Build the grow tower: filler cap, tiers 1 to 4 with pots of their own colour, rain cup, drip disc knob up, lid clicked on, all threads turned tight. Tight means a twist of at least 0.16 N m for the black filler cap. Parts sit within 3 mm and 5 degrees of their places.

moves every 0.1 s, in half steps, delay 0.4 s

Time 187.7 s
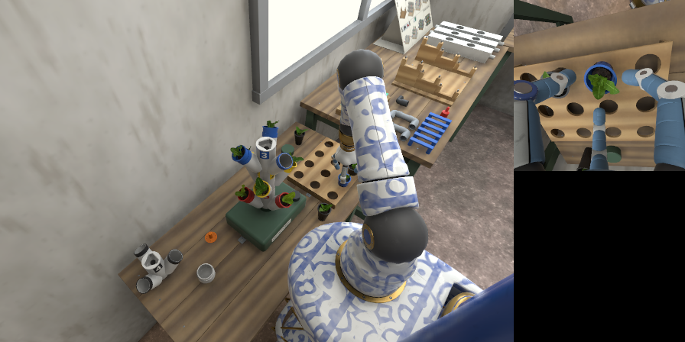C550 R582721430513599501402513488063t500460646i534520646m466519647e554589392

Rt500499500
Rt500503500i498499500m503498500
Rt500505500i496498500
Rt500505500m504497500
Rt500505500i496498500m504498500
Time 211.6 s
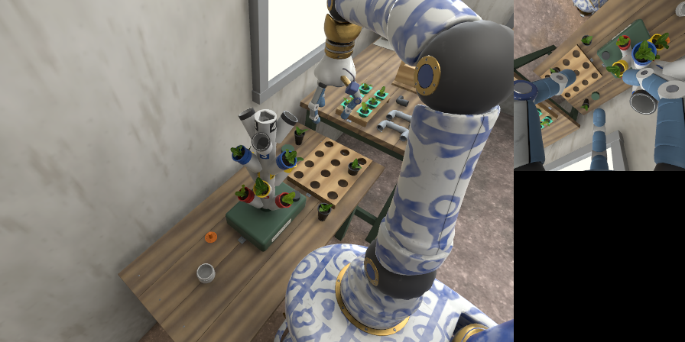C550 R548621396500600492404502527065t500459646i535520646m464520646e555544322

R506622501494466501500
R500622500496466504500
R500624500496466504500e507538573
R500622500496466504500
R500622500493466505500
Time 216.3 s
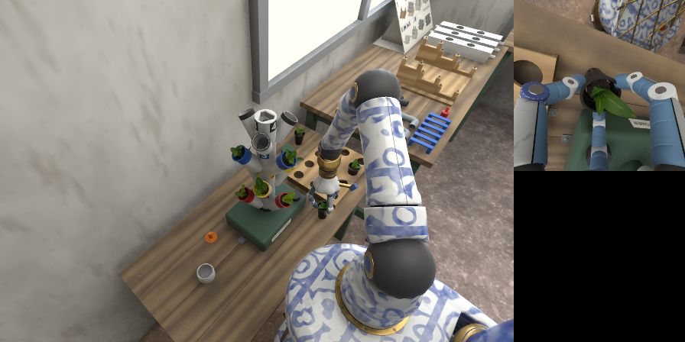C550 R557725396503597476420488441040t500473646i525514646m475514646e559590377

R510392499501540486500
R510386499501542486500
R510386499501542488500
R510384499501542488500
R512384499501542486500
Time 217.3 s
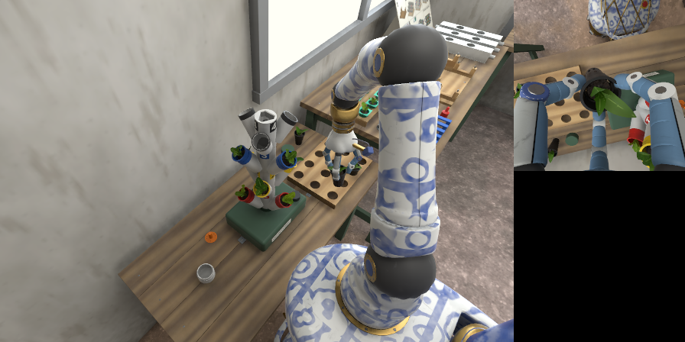C550 R560672395507597478400506494040t500473646i525514646m475514646e554556349

R500492500
hold
hold
hold
hold
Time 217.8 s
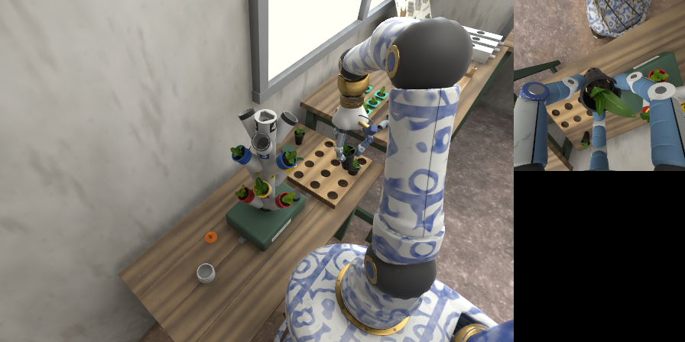C550 R562653395508597477402512517040t500473646i525514646m475514646e554551339

B502497500
B509489500
B518478500
B526467501
B531459501
B535455501
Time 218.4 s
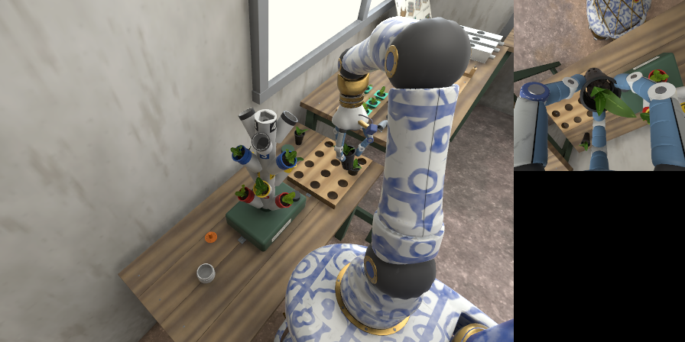C550 R562653395509597477402513517040t500473646i525514646m475514646e554551340

B536454501
B535456501
B530461500
Ri490493496 B523470500
B514482500
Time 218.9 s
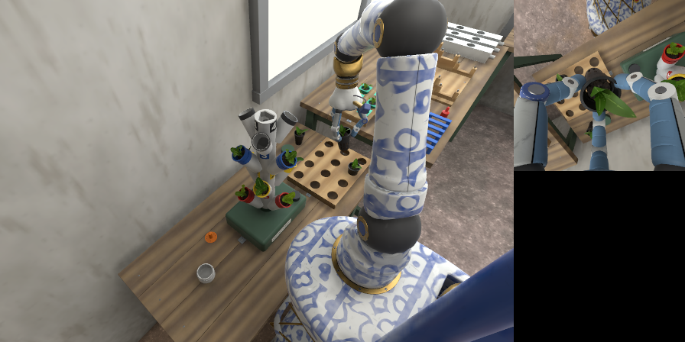C550 R564653418509597477402513517040t500473646i525514646m475514646e555551363

B505493500
hold
hold
R500500502
hold
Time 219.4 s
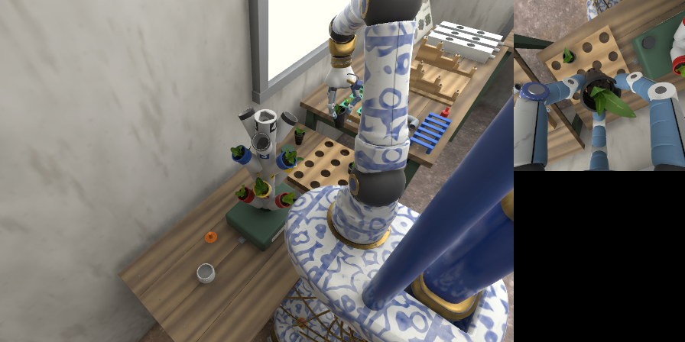C550 R565653442509597476402513517040t500473646i525514646m475514646e557551386

hold
R496498498500502500500
R480488494500508498500
R461474490503516494500
R435458482503528490500
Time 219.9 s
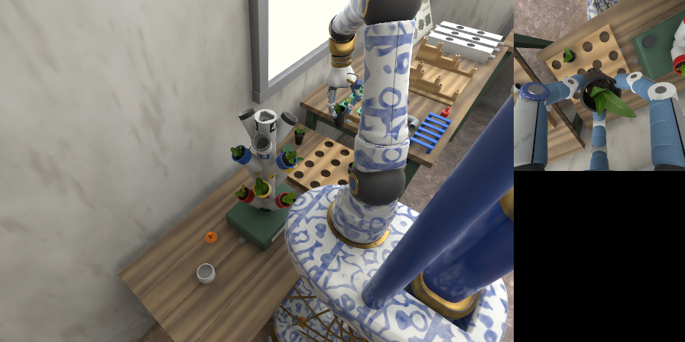C550 R565653442509597477402513517040t500473646i525514646m475514646e557551387

R414446476503538488500
R404440473505542488500
R398438472505544486500
R398438472505546486500
R398438472505546488500
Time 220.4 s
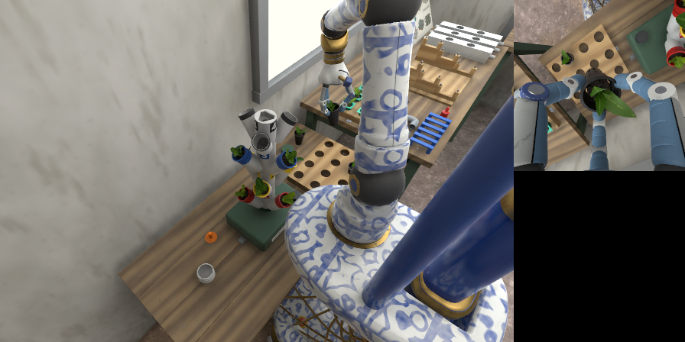C550 R557648440510597477406516529040t500473646i525514646m475514646e555549382

R400436472505544488500
R400436472505544486500
R398438472507546487500
R400440472507546489500
R400438472507544489500
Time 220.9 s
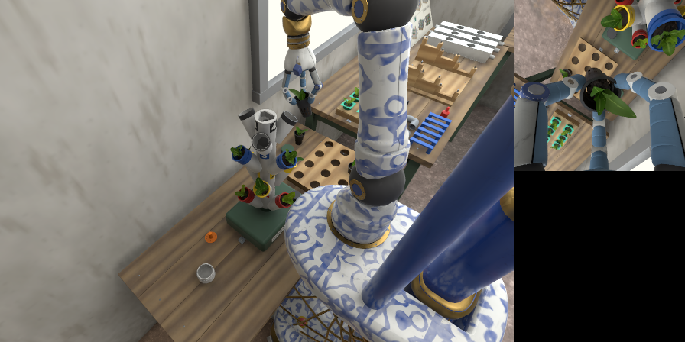C550 R527629432513597478431525568040t500473646i525514646m475514646e548546373

R400440474505544488500
R400444474507542489500
R408454473507540489500
R436482478505532492500
R467512489503522494500
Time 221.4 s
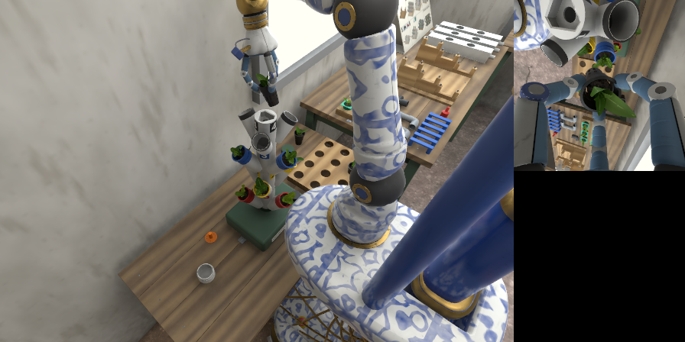C550 R502614425516596478464526589040t500473646i525514646m475514646e540548373

R490516497502512498500
hold
hold
R500500500
hold
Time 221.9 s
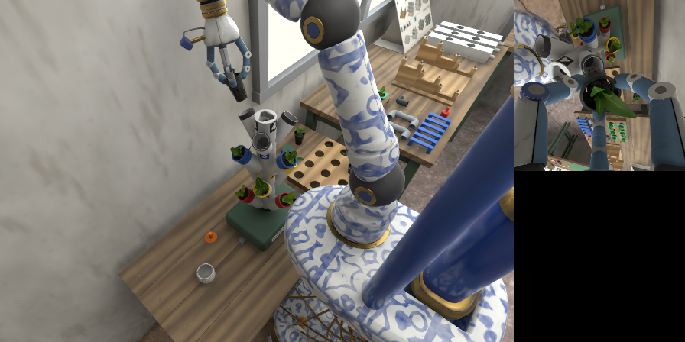C550 R483606419518596478496523597040t500473646i525514646m475514646e529553376

hold
hold
R500500498
hold
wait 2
R509520495
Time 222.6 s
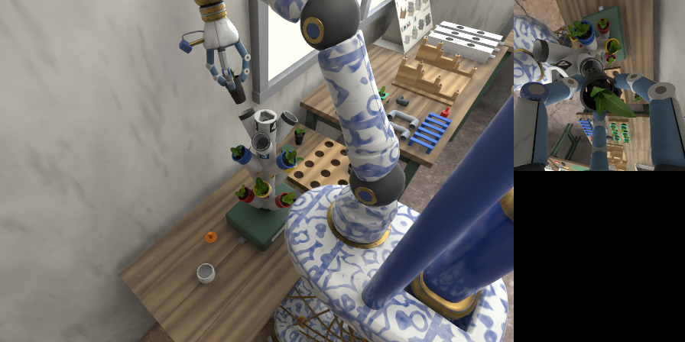C550 R482607419517596478498523597040t500473646i525514646m475514646e529553375

R515538487
R518546482
R518548484
R515540487
R513532489
R511524491
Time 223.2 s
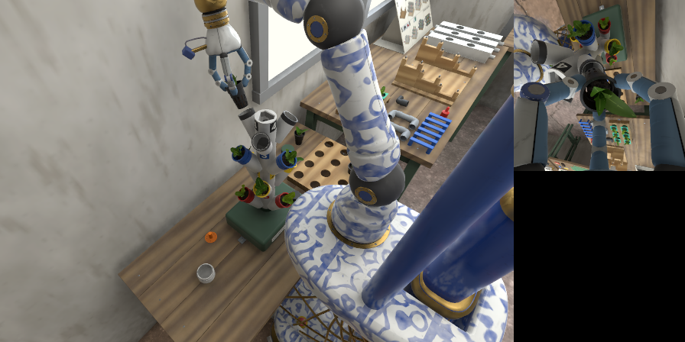C550 R484611417517596478498523597040t500473646i525514646m475514646e531552374

R509520493498500500500
R506514497494500495500
R502510498491500491500
R500506500493500491500
hold
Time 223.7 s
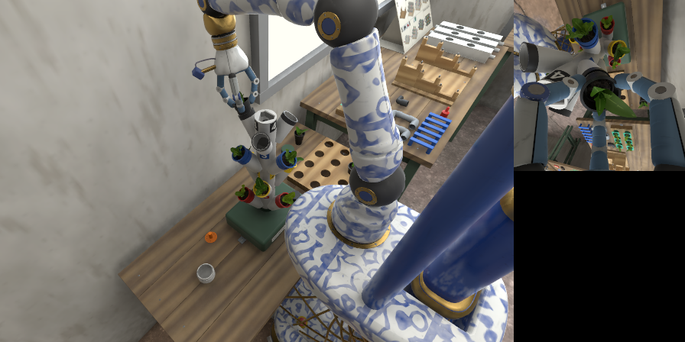C550 R488622413517596478498523597040t500473646i525514646m475514646e534549371

hold
Rt500506498i492495497m508495497
Rt500502499i497498499m503498499
Rt500499500i501500500m499500500
Rt500499500i501501500m499501500
